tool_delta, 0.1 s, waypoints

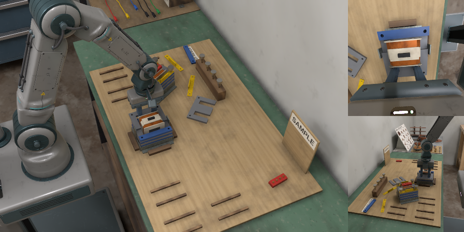R -98 1055 925, 0 100 1, -92 0 -39, 38. Base. Camera 1138, 0 76 66, 100 1 0

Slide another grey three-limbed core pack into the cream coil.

R500500499500500499463 B500500500
